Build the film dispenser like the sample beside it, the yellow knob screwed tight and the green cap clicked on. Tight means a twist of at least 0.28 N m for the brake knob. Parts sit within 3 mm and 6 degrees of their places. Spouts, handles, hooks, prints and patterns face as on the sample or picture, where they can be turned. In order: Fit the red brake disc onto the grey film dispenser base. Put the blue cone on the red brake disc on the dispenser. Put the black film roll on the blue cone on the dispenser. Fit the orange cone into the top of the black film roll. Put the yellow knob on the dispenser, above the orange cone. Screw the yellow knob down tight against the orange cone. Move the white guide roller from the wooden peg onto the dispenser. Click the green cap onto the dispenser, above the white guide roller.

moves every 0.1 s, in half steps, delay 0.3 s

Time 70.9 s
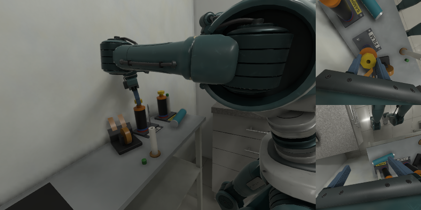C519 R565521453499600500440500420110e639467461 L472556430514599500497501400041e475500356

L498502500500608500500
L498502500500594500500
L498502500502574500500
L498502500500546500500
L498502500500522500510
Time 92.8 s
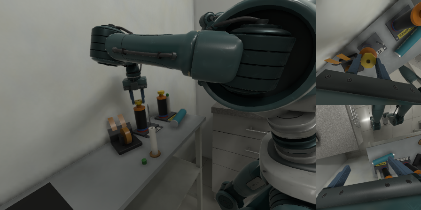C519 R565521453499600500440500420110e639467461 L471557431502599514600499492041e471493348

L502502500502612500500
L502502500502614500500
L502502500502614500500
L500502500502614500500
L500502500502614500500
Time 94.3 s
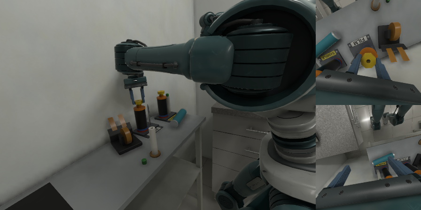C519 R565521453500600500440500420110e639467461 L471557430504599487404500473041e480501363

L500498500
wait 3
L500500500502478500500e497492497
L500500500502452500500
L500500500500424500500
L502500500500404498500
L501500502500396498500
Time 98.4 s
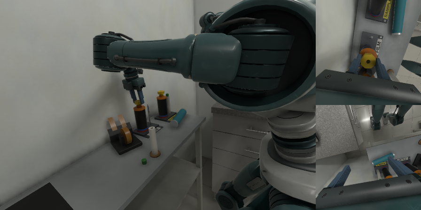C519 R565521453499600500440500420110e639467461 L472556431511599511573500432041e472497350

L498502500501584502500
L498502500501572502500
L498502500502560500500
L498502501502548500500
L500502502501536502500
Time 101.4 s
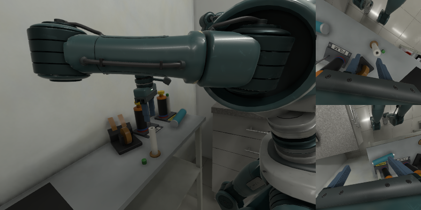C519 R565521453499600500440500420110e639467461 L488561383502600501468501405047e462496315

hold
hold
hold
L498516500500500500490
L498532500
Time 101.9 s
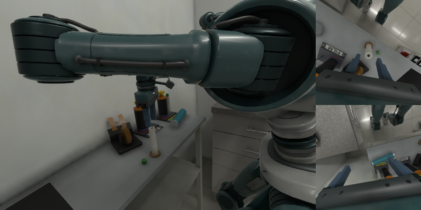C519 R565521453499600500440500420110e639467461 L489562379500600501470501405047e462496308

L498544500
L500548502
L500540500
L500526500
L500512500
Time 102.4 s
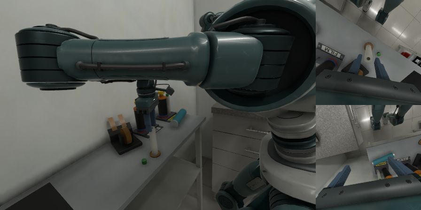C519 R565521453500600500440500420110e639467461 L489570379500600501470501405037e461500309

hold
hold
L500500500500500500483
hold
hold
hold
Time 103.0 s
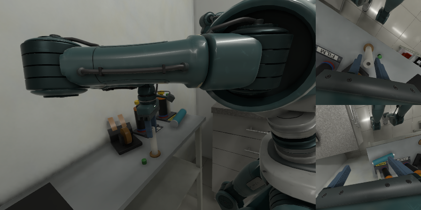C519 R565521453499600500440500420110e639467461 L489574379500600501470501405037e461502310

hold
hold
L500500500500500500495
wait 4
L500480500
L500456500
L500428502
L500410506498498500500e505452497
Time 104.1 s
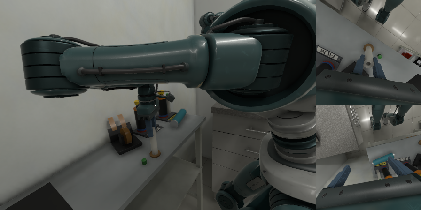C519 R565521453499600500440500420110e639467461 L489574379500600501470501405024e461502310

L498404524498492500500e508448518
L495410546500486500500e509454537
L491426568500480500500e510462558
L489440584500474500500
L489452594500472500500
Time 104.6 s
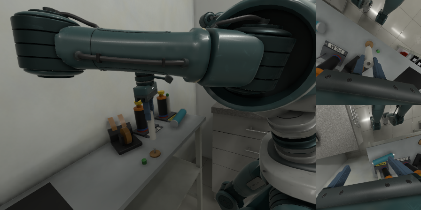C519 R565521453499600500440500420110e639467461 L488555381500600500472500404024e462493310

L488460598502470500500
L488464600502470500500
L488464600502468500500
L488464600502468500500
L488466600501470502500
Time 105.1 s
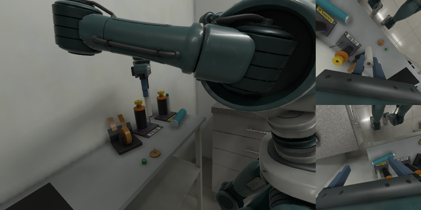C519 R565521453500600500440500420110e639466461 L485538406501600500498500400024e468484335

L486472599501470502500
L486484598500470500500
L488514582500474500500
L492542558501482502500
L492550531501490502500
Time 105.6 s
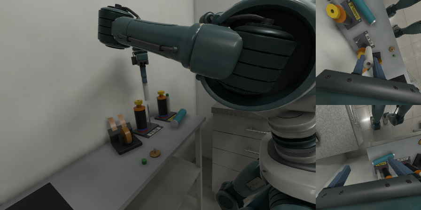C519 R565521453500600500440500420110e639466461 L482530430501600500524500403024e479482355

L495544511
L497524503
hold
L500500500
hold
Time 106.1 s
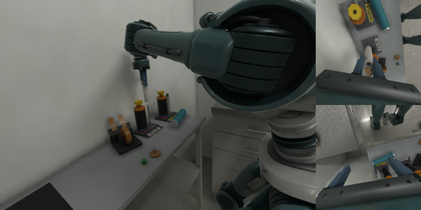C519 R565521453500600500440500420110e639467461 L480538443501600500538500408024e489489369

hold
L500512498
L500526498
L500534500
L500538500
L500554500
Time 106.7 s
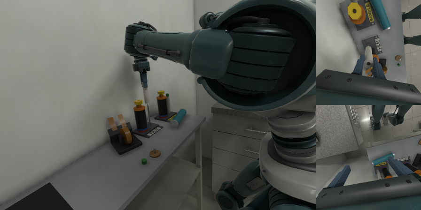C519 R565521453499600500440500420110e639467461 L480540443500600500538500407024e488490368

L500570500
L500582500
L500584500
L500576500
L500560500
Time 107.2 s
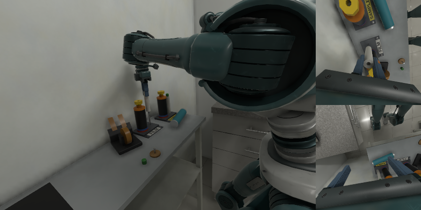C519 R565521453499600500440500420110e639467461 L481555443501600500538500407024e486499368

L500542500
L500528500
hold
L500504500500500500512
hold
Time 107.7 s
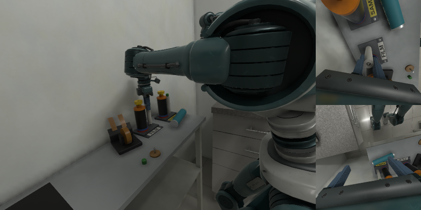C519 R565521453499600500440500420110e639467461 L481572443501600501538500407024e486506369

hold
hold
hold
hold
hold
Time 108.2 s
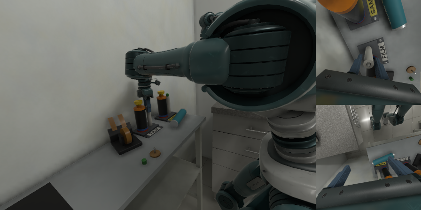C519 R565521453500600500440500420110e639467461 L481573443501600501538500407036e486507369

hold
L513492505500500500505
L526484511
L544478513
L553474509e511474507
L551480486
L539490458
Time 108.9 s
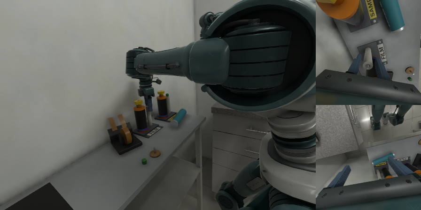C519 R565521453500600500440500420110e639467461 L483571444501600501538500407041e487506370

L516504428
L497516411
L484526399
L478530398
L475530395
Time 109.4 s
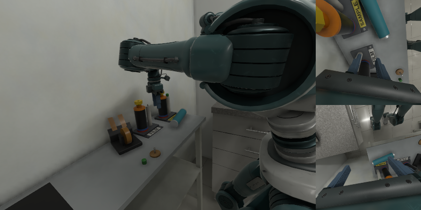C519 R565521453499600500440500420110e639467461 L494568435500600501538500407041e478499359

L475530395
L476530397
L476532397e472500413
L477532395
L476530397
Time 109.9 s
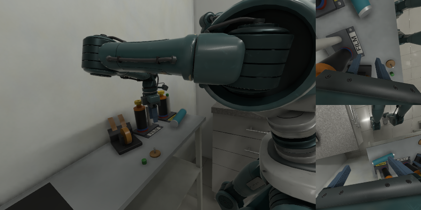C519 R565521453499600500440500420110e639467461 L489575410500600501538501408041e467499340

L477528404
L479526410
L482522423
L486518439
L490514456e504502460
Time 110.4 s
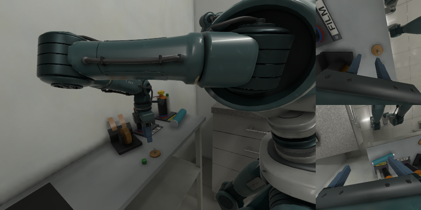C519 R565521453499600500440500420110e639467461 L482584380501600501538501407041e461501310

L493510471e503496478
L496504484e502496490
Le501500496
hold
hold
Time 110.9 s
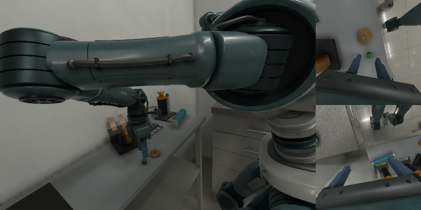C519 R565521453499600500440500420110e639467461 L479588367501600501538500408041e462501299

hold
L500522502500500502490
L498542501
L498544500
L498534500500498500500
L502520500
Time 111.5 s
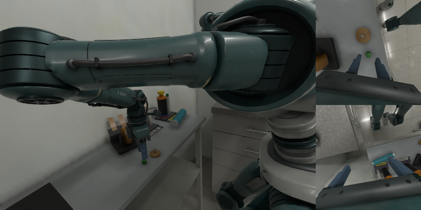C519 R565521453499600500440500420110e639467461 L479591367500600500538500407032e462504301

hold
hold
L500500498500500500469
hold
hold
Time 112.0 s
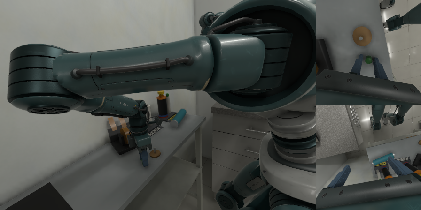C519 R565521453499600500440500420110e639467461 L479597367500600500539500408031e461506302

hold
hold
hold
L499484504
L501468513
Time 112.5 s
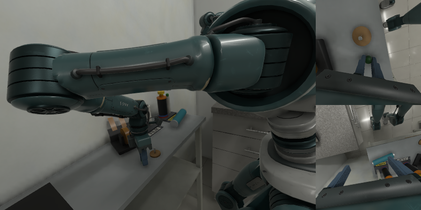C519 R565521453499600500440500420110e639467461 L479597367500600500539500408018e461506302

L509460537
L517460564
L521458581e499476578
L523456590
L523454590
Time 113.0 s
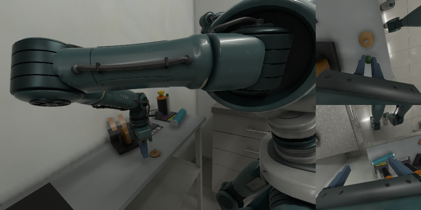C519 R565521453499600500440500420110e639467461 L480589374500600500539500408018e461503308

L525456591
L523456590
L523454590
L521454592
L515456590
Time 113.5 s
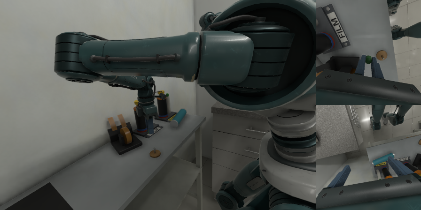C519 R565521453500600500440500420110e639466461 L487577398500600500539500408018e464498331

L502456591
L487458594500500502500
L475462593
L468466589
L466470580
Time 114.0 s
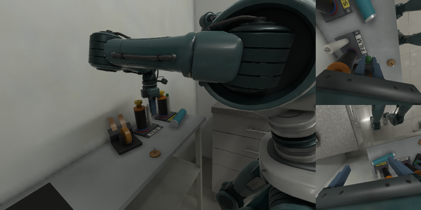C519 R565521453500600500440500420110e639466461 L489566421500600499539499408018e470496347

L471476567501500502500
L481494545
L488512524
hold
hold
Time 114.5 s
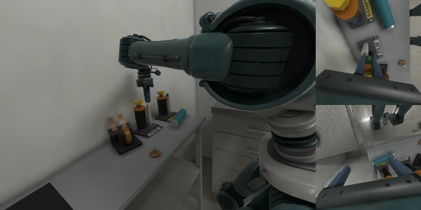C519 R565521453500600500440500420110e639466461 L482558442499600499539499408018e483497366

L498500500
hold
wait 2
L502510500
L502518500500500498500
L500520500
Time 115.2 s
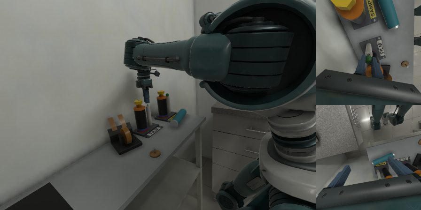C519 R565521453499600500440500420110e639466461 L480560444499600500539500408018e486499369

L498516500
L500516500
L500518502
L498522501
L498528501
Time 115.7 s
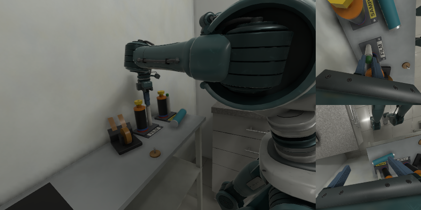C519 R565521453499600500440500420110e639466461 L481564444500600500539500408018e486502369

hold
hold
hold
L498518501
L498510501498500501500
L498504501
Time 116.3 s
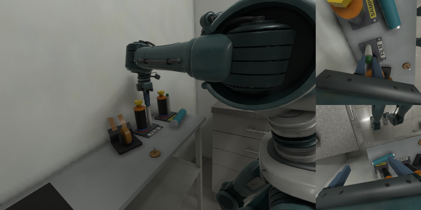C519 R565521452499600500440500420110e639466461 L481564444500600500539500408018e486502369

L498500501
L498498501
L498498501500500502500
hold
hold
hold
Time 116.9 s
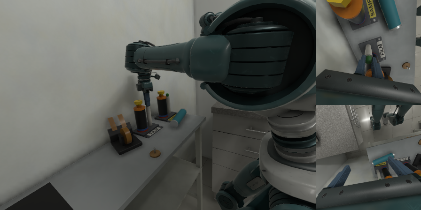C519 R565521453499600500440500420110e639466461 L481564444499600499538500408018e487502369

L498498501500500502517
hold
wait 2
L508490502500500500524
L519472507
L535456498
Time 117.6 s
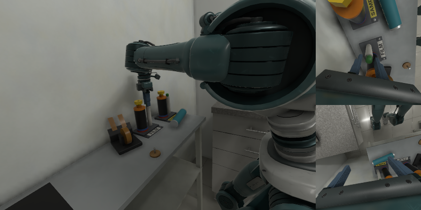C519 R565521453499600500440500420110e639466461 L481564444499600499538500408035e487502369

L555448477
L567448453e471444460
L574456434e467446451
L576464426
L574466426
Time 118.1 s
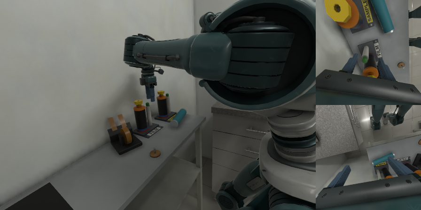C519 R565521453499600500440500420110e639466461 L488556442498600499538500408059e486496368

L563470435
L547478452
L528488472
L511496488
hold
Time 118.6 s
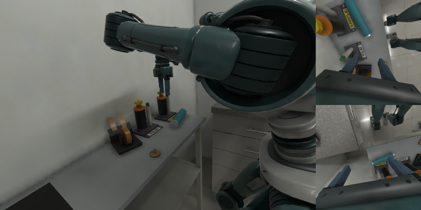C519 R565521453499600500440500420110e639467461 L508545423498600499538500408059e478483354

hold
hold
hold
hold
hold
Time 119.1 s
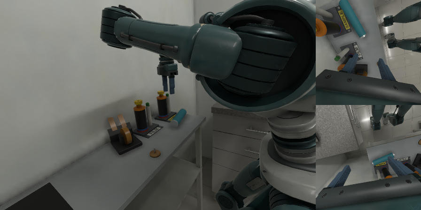C519 R565521453499600500440500420110e639467461 L511544421498600499539500408059e478482354

hold
hold
hold
hold
hold
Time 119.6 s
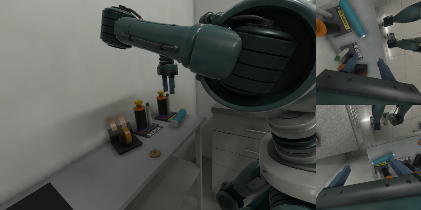C519 R565521453499600500440500420110e639467461 L511544421498600499538499408059e478482354

done
